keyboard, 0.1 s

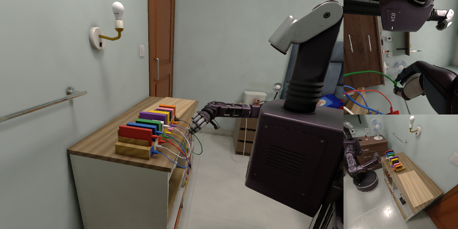R 91 315 669, -76 50 -41, 9 -55 -83, 8, tips 13 29 104, 20 49 105, 5 49 105, -9 35 47, -18 35 43. Base. Camera 1214, 1 34 94, 100 -3 0

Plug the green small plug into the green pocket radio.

> a14 r1 w7 k1 e2 l3 x8
